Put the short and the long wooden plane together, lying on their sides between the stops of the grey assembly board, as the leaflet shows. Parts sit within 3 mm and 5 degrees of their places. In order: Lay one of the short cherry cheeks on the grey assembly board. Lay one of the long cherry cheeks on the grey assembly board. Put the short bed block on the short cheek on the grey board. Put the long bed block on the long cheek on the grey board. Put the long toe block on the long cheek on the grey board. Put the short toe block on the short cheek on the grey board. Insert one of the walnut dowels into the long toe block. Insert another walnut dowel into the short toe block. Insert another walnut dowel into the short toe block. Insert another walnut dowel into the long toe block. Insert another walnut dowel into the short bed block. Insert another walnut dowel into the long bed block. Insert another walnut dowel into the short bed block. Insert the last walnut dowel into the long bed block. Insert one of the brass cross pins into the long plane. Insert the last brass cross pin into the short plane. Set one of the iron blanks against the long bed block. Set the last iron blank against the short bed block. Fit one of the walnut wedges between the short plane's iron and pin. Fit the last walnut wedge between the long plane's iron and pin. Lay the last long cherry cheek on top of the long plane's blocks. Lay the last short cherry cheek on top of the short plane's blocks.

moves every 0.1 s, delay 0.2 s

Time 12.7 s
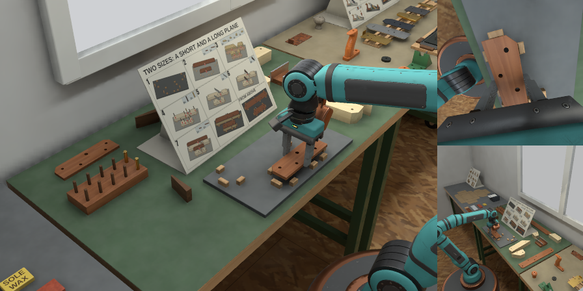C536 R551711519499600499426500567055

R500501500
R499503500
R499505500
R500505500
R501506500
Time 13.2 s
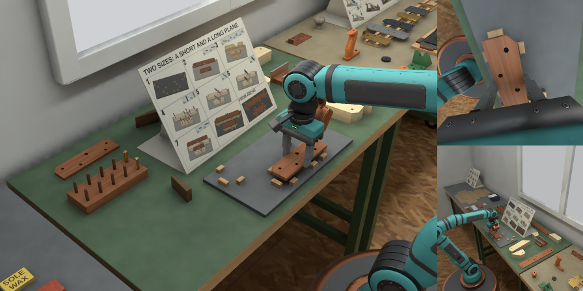C536 R551712519499600499425500567055

R501506500
R501507500
R500507500
R500506500
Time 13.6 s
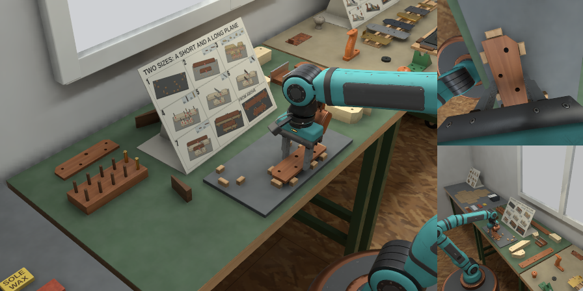C536 R551715519499600499425500567055

R501504500
R501501500
hold
R500499500500500500500
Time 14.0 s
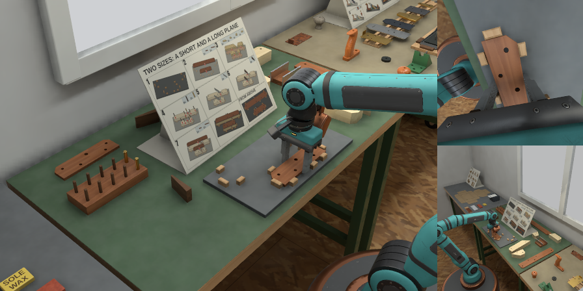C536 R551717519499600499425500567055

hold
hold
R501499500500500500512
hold
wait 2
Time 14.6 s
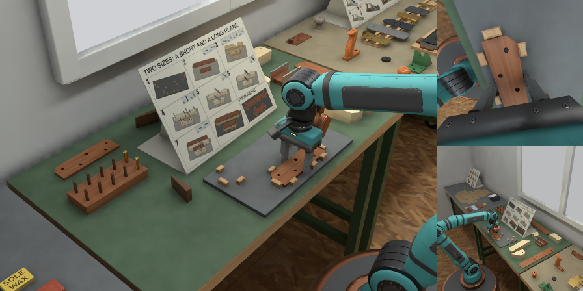C536 R551717519500600499425500567067

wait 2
R501490500
R501479502500499500500
R502466509501496499500
R504460518502493499500
R506461532503487498500
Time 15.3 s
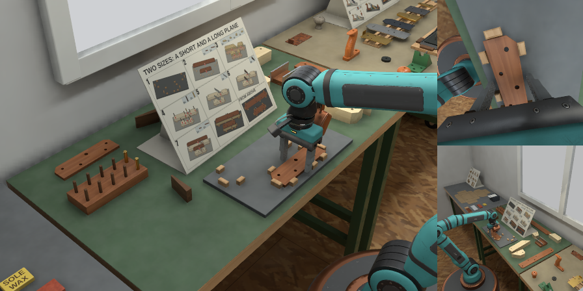C536 R551713520500600500425500566067

R509467543504481497500
R510476554506474496500
R511482559508468497517
R511489563509465497500
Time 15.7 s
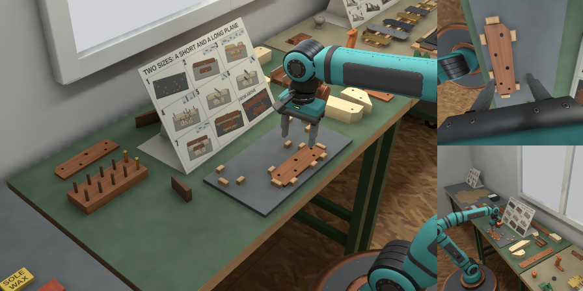C536 R553699532502600504414500551067

R512493564510464498500
R511496564510464499500
R510498564510463500500
R508499564510463501500
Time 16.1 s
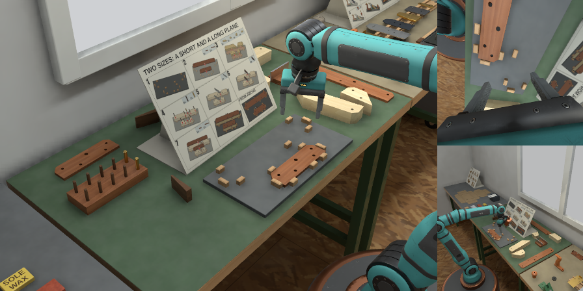C536 R557695555501599515400500509084

R507500564511464502500
R506500563510464504500
R504500562510464505500
R501501563509463506500
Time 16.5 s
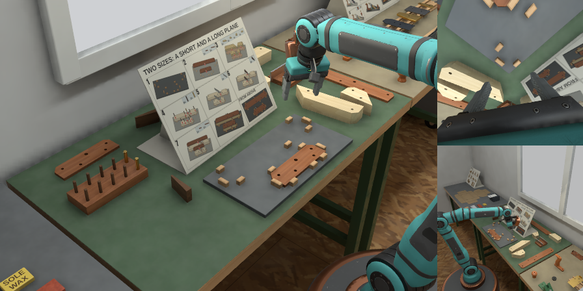C536 R560695579490597524407500463084

R498502562508464506500
R495502562507464507500
R492503560506464508500
R485504557505464509500
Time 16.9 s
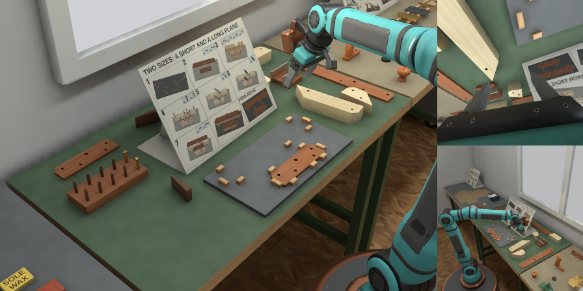C536 R559696602471593524435499424084

R477505552504464509500
R466505544503464509500
R457505534502464510500
R447504522501464510500
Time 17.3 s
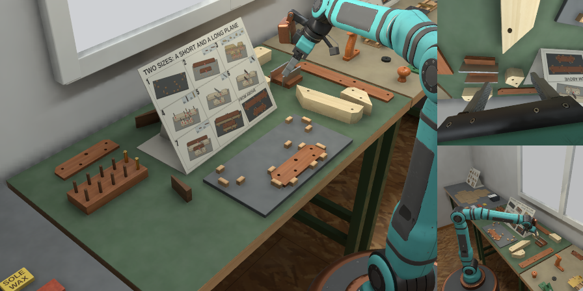C536 R553697623453588511476499403084

R442504511500464510500
R439503501498464510500
R439503495497464509500
R439502490496465509500
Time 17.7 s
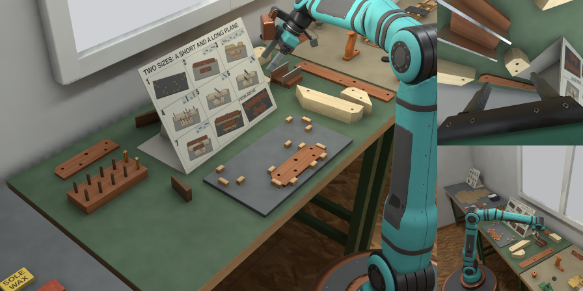C536 R533700631443581487522500402084

R440502488495466508500
R440502487495471506500
R441504489495477504500
R446507490497486503500
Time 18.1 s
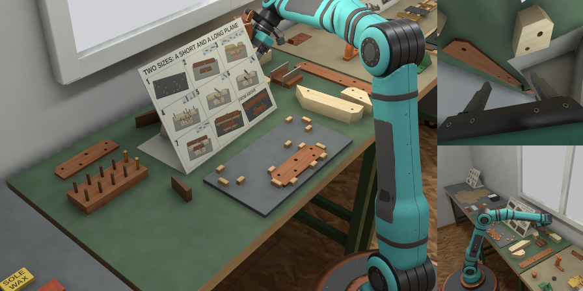C536 R511701629447574459562500422084

R455511492498492502500
R471514494
R485515497
R495510498
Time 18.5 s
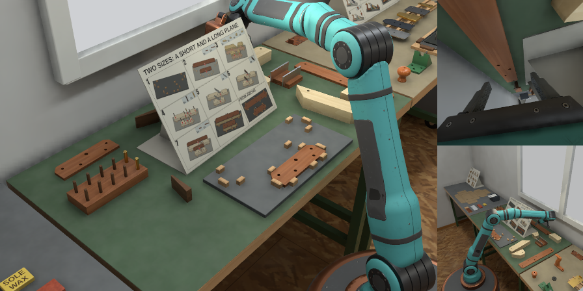C536 R491705626454571447575500434084

hold
R501500499
R501499499
hold
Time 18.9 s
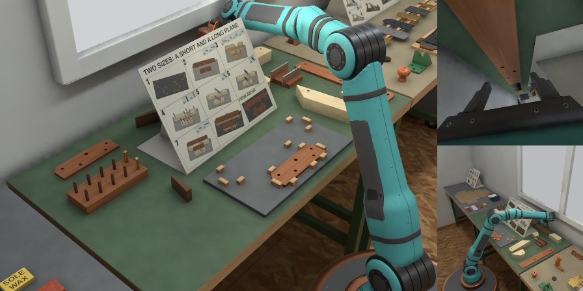C536 R489709625454571447575500434084

hold
hold
hold
R501498498
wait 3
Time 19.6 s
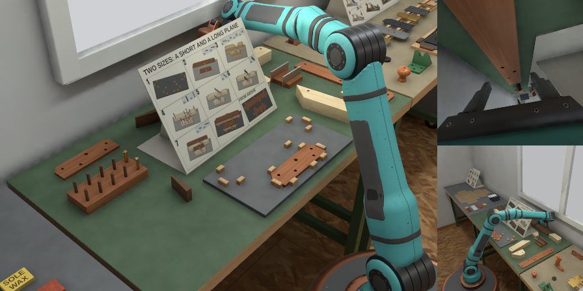C536 R489709625454571447575500434084

R500504499
R500510498
R500516498
R500517498
R501516499
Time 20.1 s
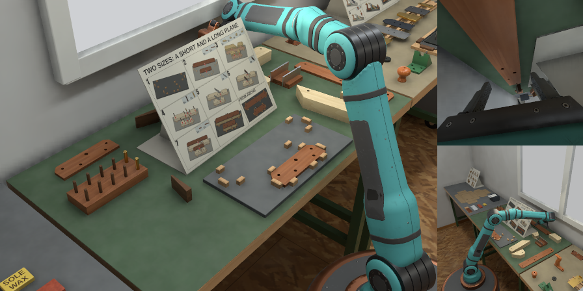C536 R489711625454571447575500434084

R501512499
R501508499
R501504499
hold
